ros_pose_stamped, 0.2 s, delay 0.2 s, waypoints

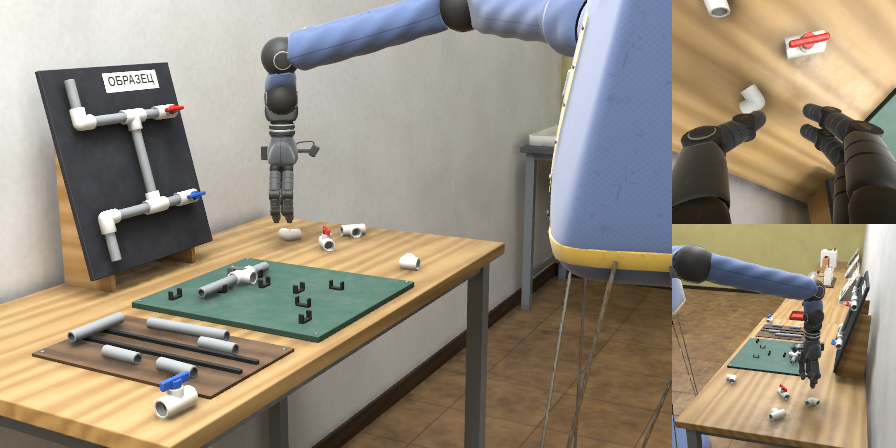R 808 -579 80, -1 1 -100, -23 97 1, 47, tips 0 -35 176, 15 34 178, -15 34 178. Base. Camera 129 1412 514, 26 -94 -22, -96 -26 -1
pose: {position: {x: 0.8083, y: -0.5791, z: 0.0800}, orientation: {x: 0.116, y: -0.993, z: -0.007, w: 0.002}}
gripper: {position: 0.0466}
thumb: {thumb_x: 0.0000, thumb_y: -0.0353, thumb_z: 0.1764}
index: {index_x: 0.0152, index_y: 0.0338, index_z: 0.1780}
middle: {middle_x: -0.0152, middle_y: 0.0337, middle_z: 0.1778}
base: {forward: 0.0000, left: 0.0000, turn_left: 0.000}

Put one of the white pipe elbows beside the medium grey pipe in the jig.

pose: {position: {x: 0.8163, y: -0.6292, z: 0.0639}, orientation: {x: 0.016, y: -1.000, z: -0.003, w: 0.002}}
thumb: {thumb_x: 0.0000, thumb_y: -0.0355, thumb_z: 0.1763}
index: {index_x: 0.0152, index_y: 0.0339, index_z: 0.1779}
middle: {middle_x: -0.0152, middle_y: 0.0338, middle_z: 0.1778}
base: {forward: 0.0000, left: 0.0000, turn_left: 0.001}
